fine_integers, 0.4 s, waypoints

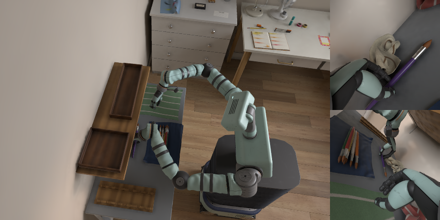R 631 -221 867, 4 5 -100, 59 81 7, 16, tips 13 25 104, 18 53 105, 4 54 106. L 719 11 816, 0 0 -100, -100 0 0, 16, tips 13 -25 105, 18 -53 105, 4 -54 106. Base. Camera 523 629 2111, 3 -55 -83, -99 -12 4
63118,-22114,86741,9681,29622,1011,1588,1288,2486,10423,1766,5315,10528,391,5352,10558,71934,1105,81593,-22176,22240,14,1617,1264,-2478,10493,1756,-5334,10498,357,-5377,10554,0,0,0

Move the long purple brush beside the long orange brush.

63109,-22116,86755,9678,29621,1015,1616,1299,2496,10424,1768,5294,10523,393,5344,10561,71154,430,81240,-22177,22239,11,1615,1276,-2468,10493,1756,-5342,10491,389,-5374,10552,-1,0,-5
